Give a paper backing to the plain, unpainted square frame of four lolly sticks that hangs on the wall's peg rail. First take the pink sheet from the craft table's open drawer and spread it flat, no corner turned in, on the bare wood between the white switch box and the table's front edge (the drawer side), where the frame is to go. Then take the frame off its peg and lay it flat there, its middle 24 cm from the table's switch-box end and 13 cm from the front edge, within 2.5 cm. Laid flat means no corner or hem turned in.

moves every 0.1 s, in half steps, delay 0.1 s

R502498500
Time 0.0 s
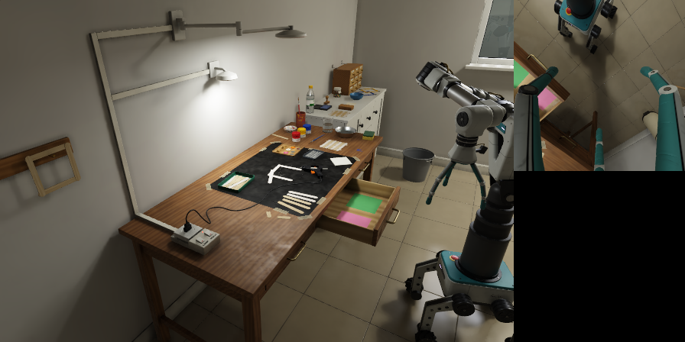C527 R669667501500600500475500403175t500404700i583548700m417548700e679580591

R497502508t500506500i495497500m505497500
R489506524500502500500t500512500i490494500m510494500
R476514547500506500500t500512500i490494500m510494500
R464522571500508500500t500511500i491495500m509495500
R453528590502510500500t500511500i490495500m510495500
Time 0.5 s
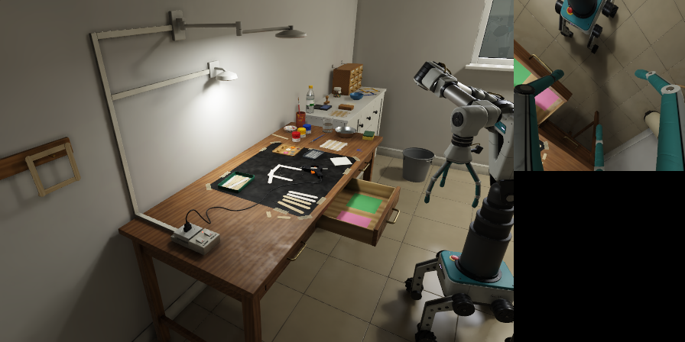C527 R666668505500600500473500404154t500417700i573542700m427542700e678580594

R444534604502512500500t500511500i490495500m509495500e486510586
R439536612502512500500t500511500i491495500m509495500e489512592
R438538616502512500500t500511500i491494500m509494500e494512595
R440538616502512500500t500511500i491494500m509494500
R438538616502512500500t500511500i490494500m510494500
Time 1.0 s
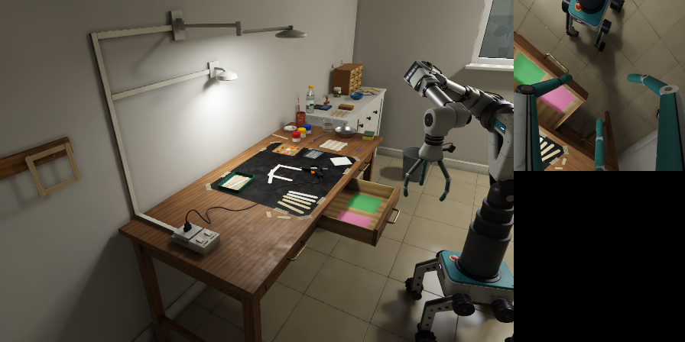C527 R653677529501600501465501406116t500437700i556532700m444532700e675583615

R438538616502514500500t500511500i490494500m510495500
R438538616504514500500t500511500i490494500m510495500e502524582
R438538616504514500500t500511500i490494500m510494500e506524580
R437538614504512500500t500512500i490494500m510494500e507524572
R437538614502512500500t500512500i490494500m510494500e507528570
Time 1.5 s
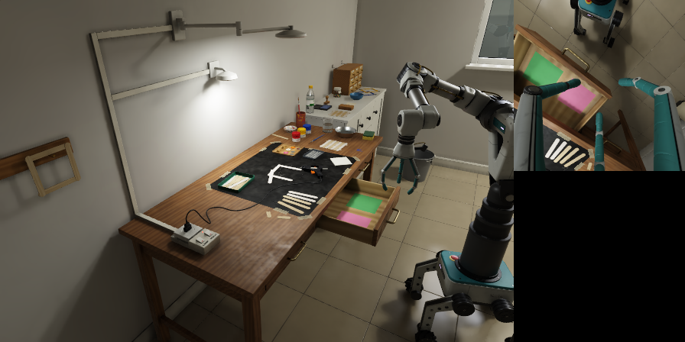C527 R640685554501600502456502410080t500455700i541523700m459524700e675587633

R437538614502512500500t500512500i489494500m510494500
R437538614502512500500t500512500i489494500m511494500
R437540614502512500500t500513500i489494500m511494500
R439548610502512500500t500513500i489494500m511494500e506540552
R442560606504512500500t500513500i489494500m511493500e505538542
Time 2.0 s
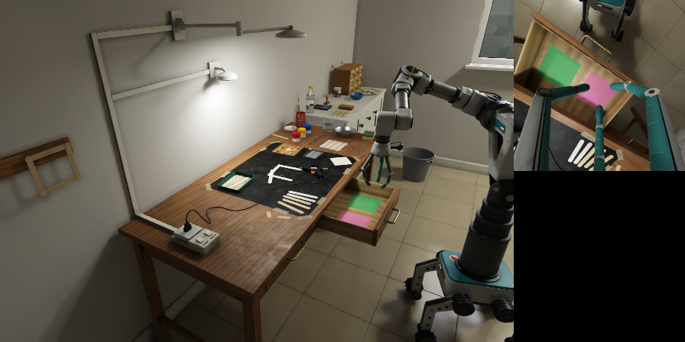C527 R628692575502600502450503414045t500473700i526515700m474515700e677593644

R449576593502510502500t500506500i490495500m510494500
R457594580502506502500t500504500i495497500m505497500
R469610558t500503499i497498499m503499499
R479614539t500501500i499499500m502499500e484570502
R488608520e485564496
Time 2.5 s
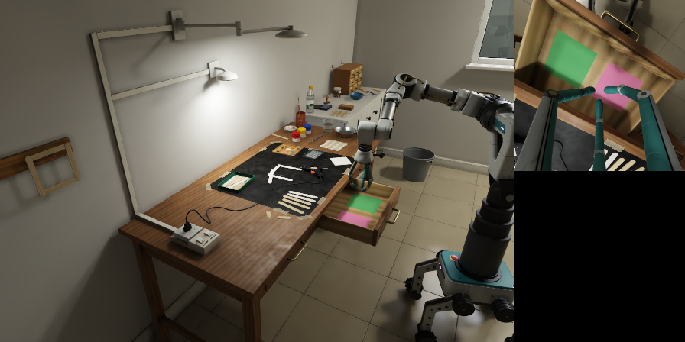C527 R618713593503600503445504417020t500484699i514508699m485509699e676606652

R497598506e487556492
R500582500e489552491
R502568498e491544491
R502546498
hold
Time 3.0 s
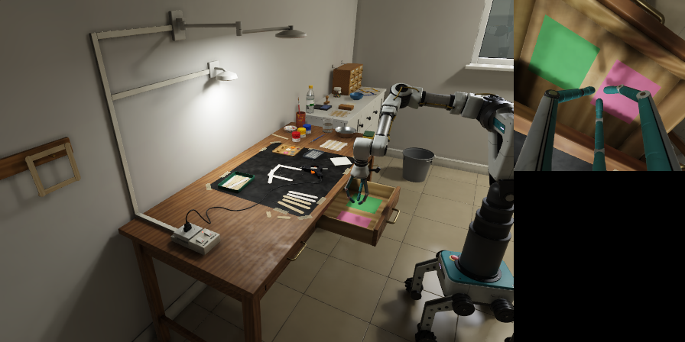C527 R617730595503600503445504417020t500483700i514508700m486508700e674616650

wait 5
R502496498
hold
R501496496
hold
hold
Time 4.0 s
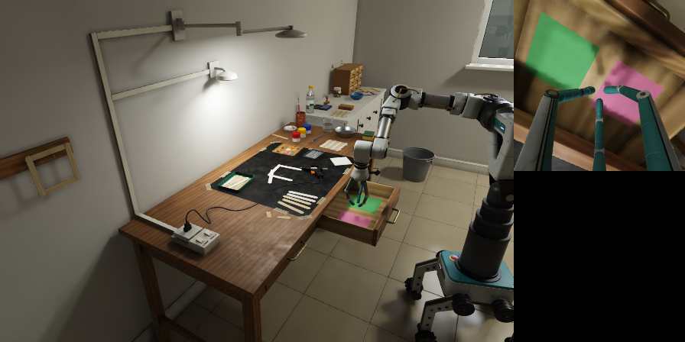C527 R617731594502600503445504416020t500483700i514508700m486508700e674616650

R502496498
hold
R502502498
R503518496
R507538493
R509552493
R507556493500502500500
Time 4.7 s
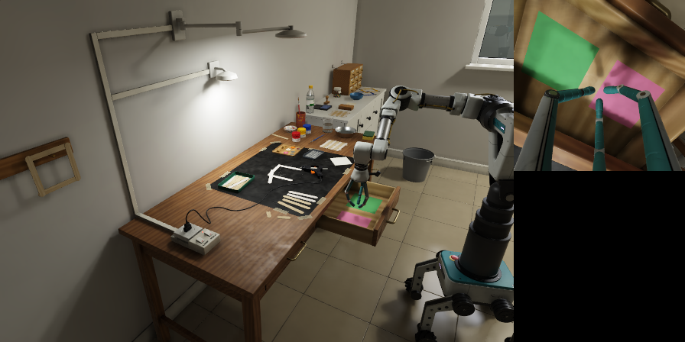C527 R618735594502600503445504417020t500483700i514508700m486508700e674619649

R505550493
R503538496
R504524498
R504512498
R502506498
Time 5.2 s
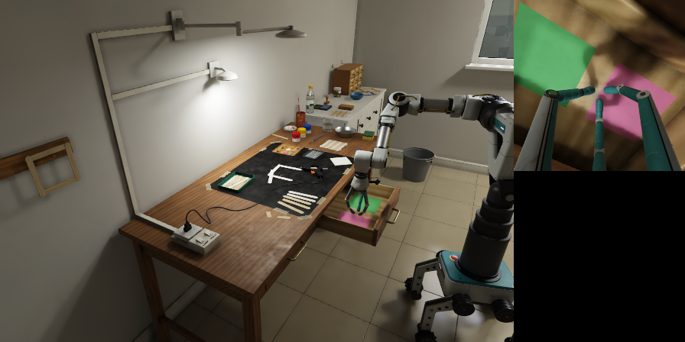C527 R619744593503600503444504417020t500483700i514508700m486508700e673625648

R502504498
R502504498
R502504498
R502506500
hold
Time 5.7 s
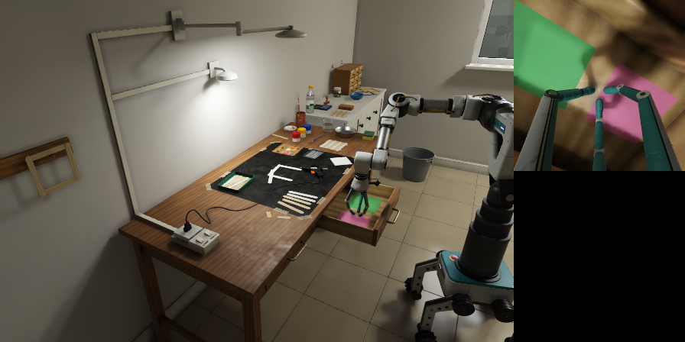C527 R619744593502600503444504417020t500483700i514508700m486508700e673625648

R502504500m499501500
R502502500i500501500
hold
R502502500502500500500
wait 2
Rt500504500i498499501m502499501
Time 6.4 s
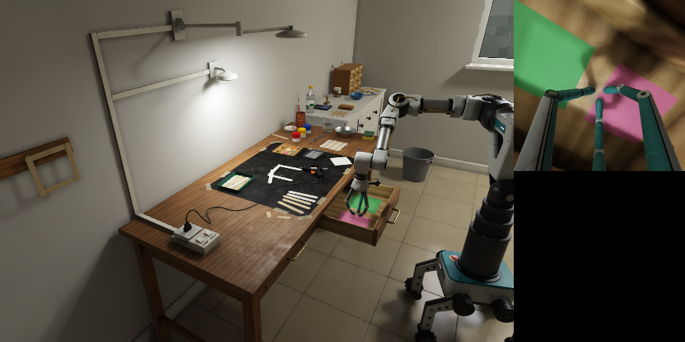C527 R619745593502600503444504417020t500483700i514508699m486508699e673626648

Rt500506500i497498501m503498501
Ri496498500m504498500
Rt500506500i495498500m505497500
Rt500506500i495498500m505498500
Rt500506500m504498500
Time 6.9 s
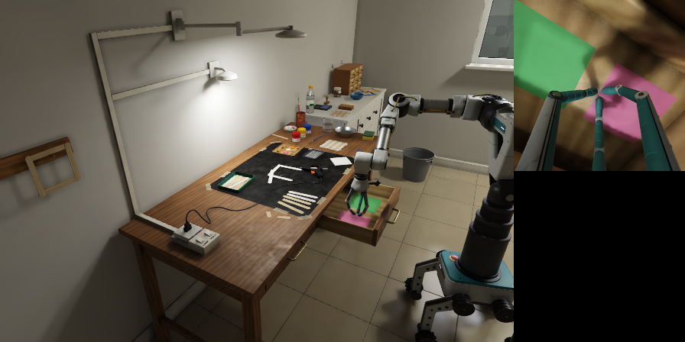C527 R619745593502600503444504417009t500491700i511506699m490505699e673626648

Rt500506500i495498500m505498500
R502502500t500507500i495497500
Rt500507499i495497500m505497500
Ri495497500m505496500
Ri494496499m502498499
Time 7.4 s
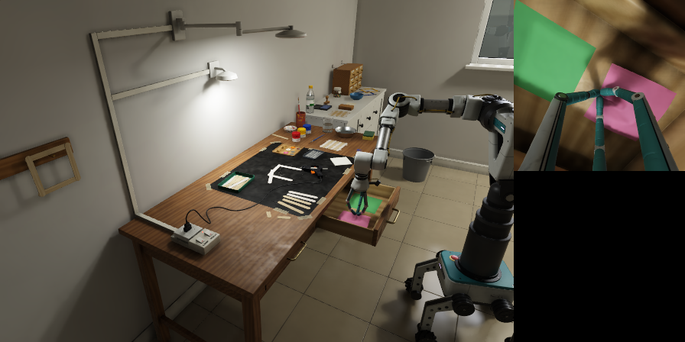C527 R618744593502600504444504417002t500496701i507504701m492506701e673625648

Rt500505498i493496499
Ri493496499
R502502500t500506498i496497498m503497498
Rt500510496i491494496m509494496
Rt500514494i486491493m514491494
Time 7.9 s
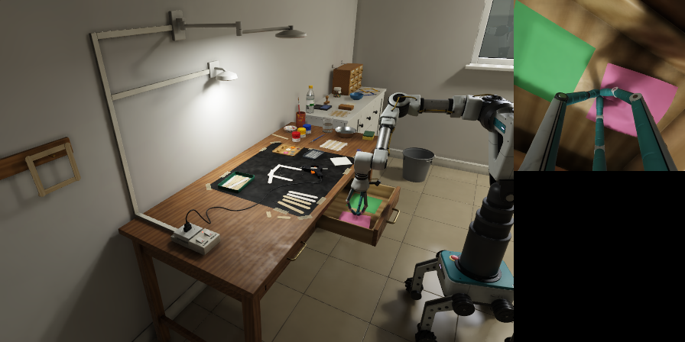C527 R619744593502600504444504417000t500496701i505504701m492506700e673625648

R502502500t500515493i483490492m516490493
Rt500515494
hold
hold
R502482500
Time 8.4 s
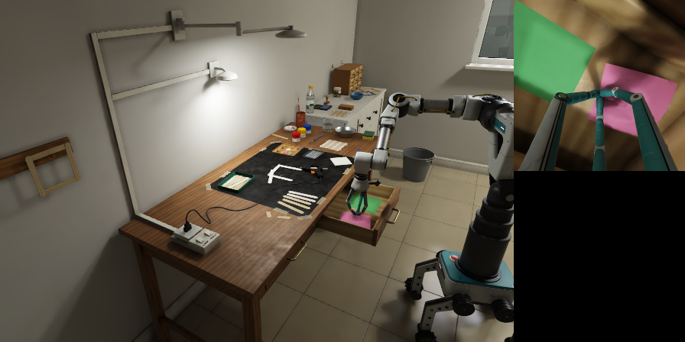C527 R619744593502600504444504417000t500497700i504504700m493505700e673625648

R502462500
R500428498
R502404498e508444513
R500380498e512430517
R502368498e514424514
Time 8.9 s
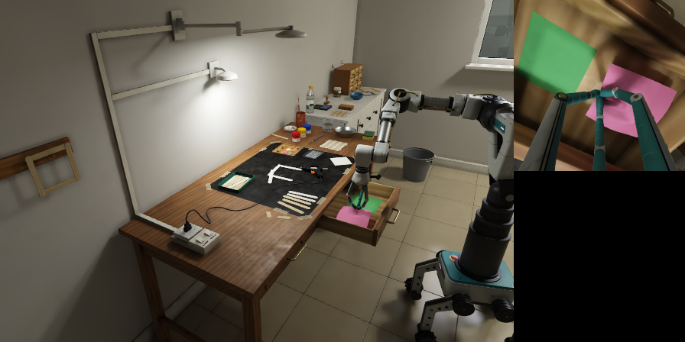C527 R618731593502600504444504417000t500497700i504504700m493505700e674617650

R502360498e518424516
R502358500e520428516
R499366510e522432515
R493380525500498498500
R487410544
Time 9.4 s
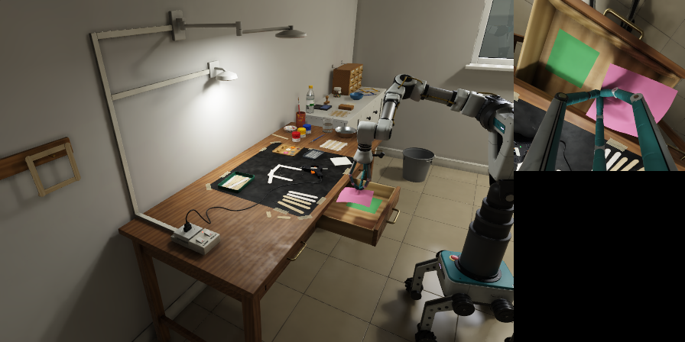C527 R618703595502600504445504417000t500497700i504504700m493505700e679602654

R485442558
R488472548
hold
R499494508
hold
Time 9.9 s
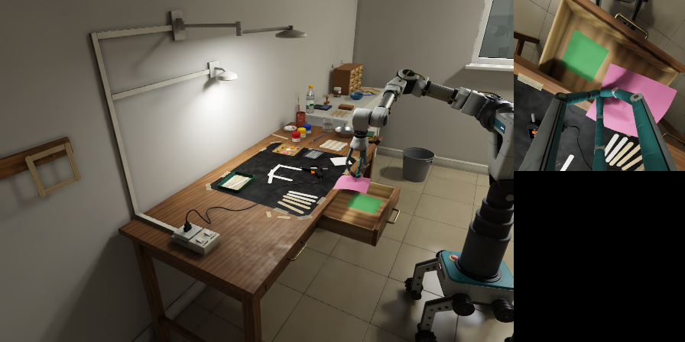C527 R616696603503600503445504416000t500497700i504504700m493505700e682599658

hold
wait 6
B501501500
B505505500
B511512500
B517518500
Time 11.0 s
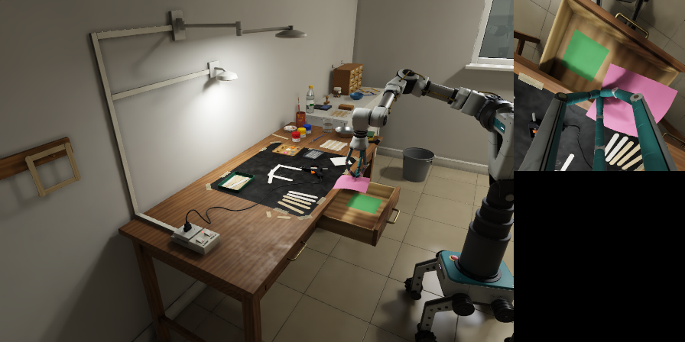C527 R615696603503600503445504416000t500497700i504504700m493505700e679599657

B522524500
R499498492 B527530500
B531535500
B536539500
B540543500
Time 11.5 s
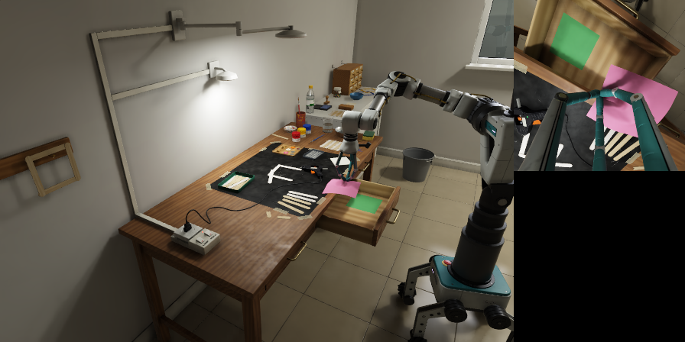C527 R598696591503600503445504416000t500497700i504504700m493505700e660599644

B543546500
B545549500
B548551500
B549553500
B550554500
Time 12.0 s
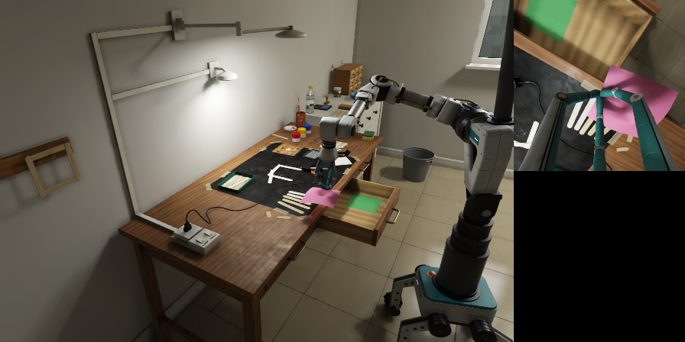C527 R568696572503600503445504417000t500497700i504504700m493505700e631599625

B550554500
B549553500
B547552500
B546550500
B543547500
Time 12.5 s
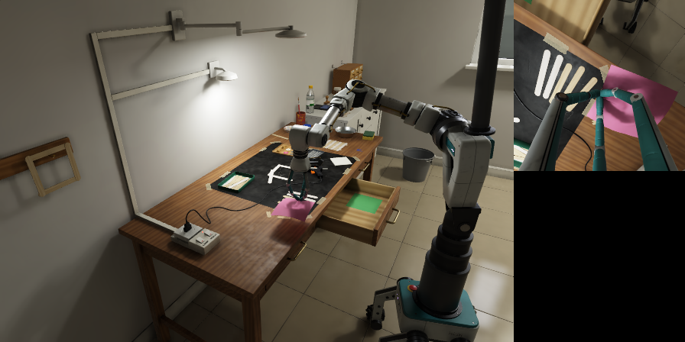C527 R537696552503600504445505417000t500497700i504504700m493505700e599599605

B540543500
B536539501
B532534501
B527529500
B522524500
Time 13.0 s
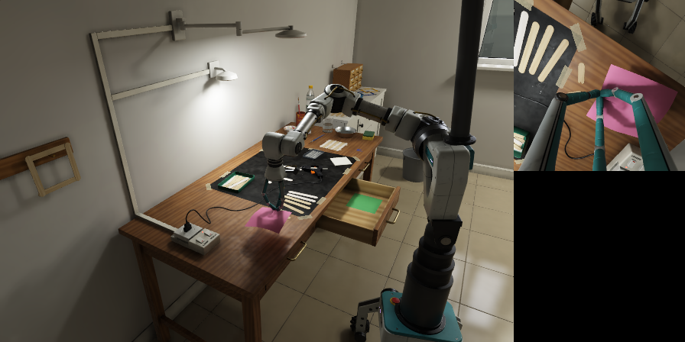C527 R512696536503600504445505416000t500497700i504504700m493505700e577599591

B517519500
B511512500
B505506500
hold
hold
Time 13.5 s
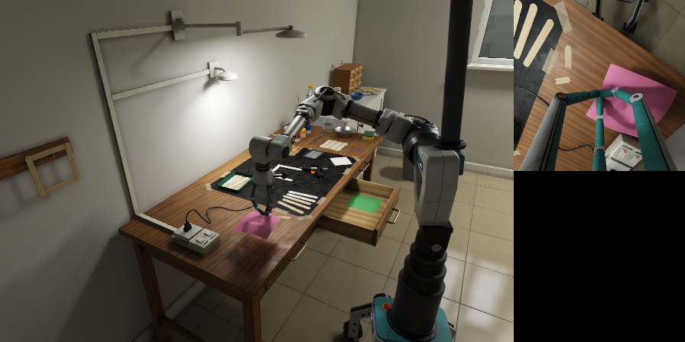C527 R504696530503600504445505416000t500497700i504504700m493505700e571599586

hold
hold
hold
hold
R503504496
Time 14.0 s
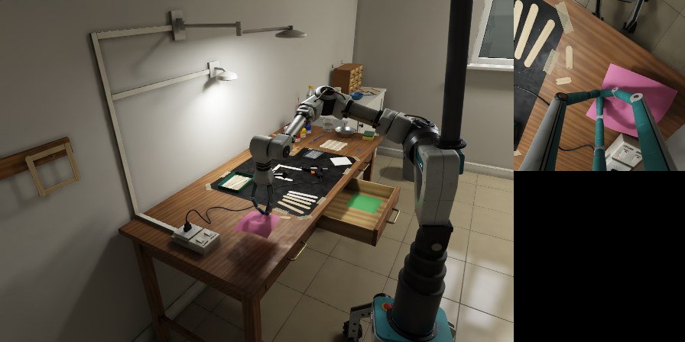C527 R505696531503600503445504416000t500497700i504504700m493505700e571599586

R507520493
R513540490
R517562490500502500500
R517576490
R511576493
